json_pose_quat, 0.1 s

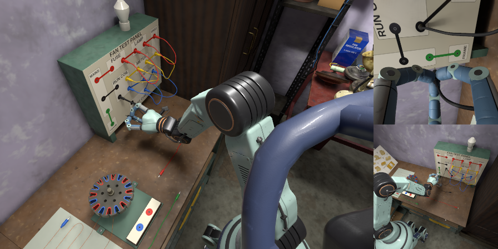R 573 -165 213, 97 2 -24, -21 54 -81, 6, tips 0 -10 130, 10 3 133, -11 4 133. Base. Camera 140 236 852, 26 -58 -77, -88 -46 5
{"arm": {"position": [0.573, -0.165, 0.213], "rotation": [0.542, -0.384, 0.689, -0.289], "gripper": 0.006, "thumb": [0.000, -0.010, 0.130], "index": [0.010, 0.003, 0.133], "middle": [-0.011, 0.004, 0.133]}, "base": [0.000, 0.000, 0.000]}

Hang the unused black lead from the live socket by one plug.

{"arm": {"position": [0.574, -0.159, 0.274], "rotation": [0.567, -0.336, 0.709, -0.252], "gripper": 0.000, "thumb": [0.000, -0.005, 0.126], "index": [-0.005, -0.002, 0.122], "middle": [0.004, -0.003, 0.123]}}
